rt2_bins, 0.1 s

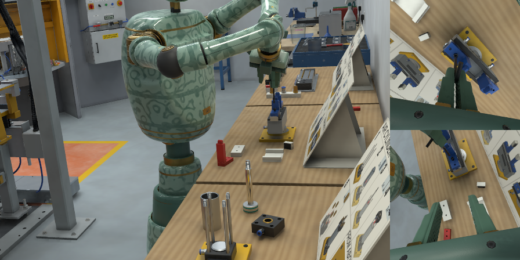R 493 -193 258, -26 56 -79, 97 15 -21, 42. L 443 -33 209, 2 2 -100, -73 69 0, 4. Base. Camera 1146 -1762 610, -49 82 -28, 87 49 -9

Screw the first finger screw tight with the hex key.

0 128 128 128 128 128 128 158 128 128 124 128 128 127 255 128 128 128
